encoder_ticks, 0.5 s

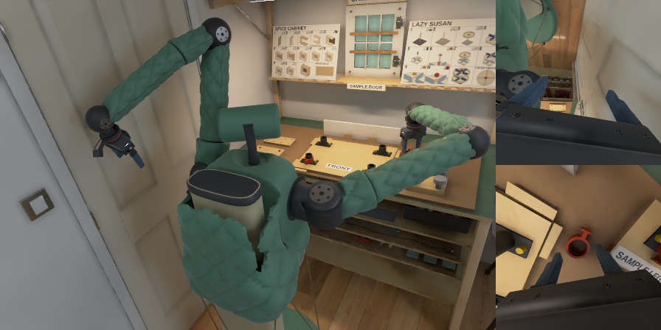R joints 107 47 -116 83 -77 78 -11, 896 -386 63, 0 0 -100, 68 -73 0, 63. L joints 157 -3 24 135 20 84 13, -119 424 427, 32 12 -94, 6 99 15, 110. Torso joints 576. Base. Camera -765 -585 991, 69 51 -51, 52 -84 -14
3268,2579,729,2988,1176,2939,1922,63,3839,2012,2323,3579,2278,2998,2193,110,576,0,0,2048

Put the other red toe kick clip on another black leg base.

3256,2576,723,2985,1172,2924,1923,63,3840,2013,2323,3580,2278,2997,2192,110,576,0,0,2048
